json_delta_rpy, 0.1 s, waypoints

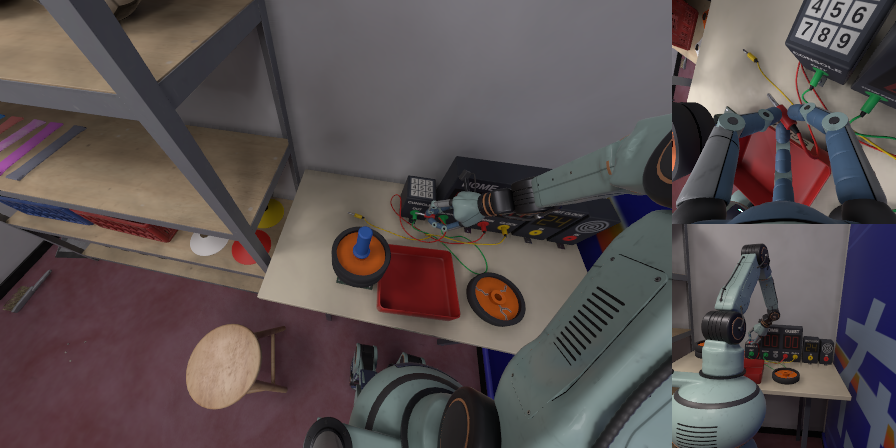R 470 9 929, 23 55 -80, -5 -81 -58, 11, tips 0 -12 145, 13 6 146, -13 6 146. Base. Camera 39 223 1506, 51 10 -86, 20 -98 0

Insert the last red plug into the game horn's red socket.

{"arm": {"position": {"x": 4.5, "y": -121.6, "z": -20.0}, "rotation": {"roll": -4.4, "pitch": -1.5, "yaw": -15.7}, "grip": 0.00, "thumb": {"thumb_x": 0.0, "thumb_y": 1.4, "thumb_z": -0.8}, "index": {"index_x": -9.0, "index_y": -1.0, "index_z": -4.0}, "middle": {"middle_x": 7.4, "middle_y": -2.2, "middle_z": -2.8}}, "base": {"forward": -0.2, "left": 0.0, "turn_left": 0.0}}
